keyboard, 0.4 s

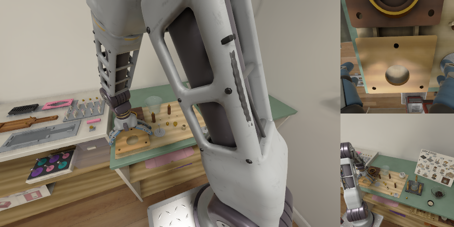R -194 475 345, 0 100 0, 95 0 31, 126, tips 18 -95 132, 18 95 133, -18 94 133, -18 -95 133. Head -18 43. Camera 1313, 0 68 74, 100 0 0

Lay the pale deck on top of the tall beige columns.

> f8
